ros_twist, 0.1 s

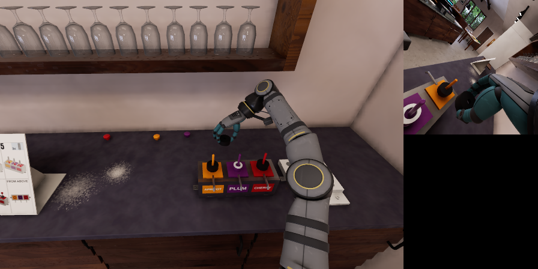R 543 50 219, -3 16 -99, -17 97 16, 38, tips 13 13 105, 17 64 105, 4 65 105. Base. Camera 26 156 661, 78 -3 -63, -4 -100 0

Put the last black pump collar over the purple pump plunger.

twist: {linear: {x: -0.133, y: -0.125, z: 0.012}, angular: {x: 0.00, y: 0.00, z: 0.00}}
gripper: {position: 0.023}
thumb: {thumb_x: 0.000, thumb_y: 0.000, thumb_z: 0.000}
index: {index_x: 0.000, index_y: 0.000, index_z: 0.000}
middle: {middle_x: 0.000, middle_y: 0.000, middle_z: 0.000}
cmd_vel: {linear: {x: 0.000, y: 0.000}, angular: {z: 0.00}}
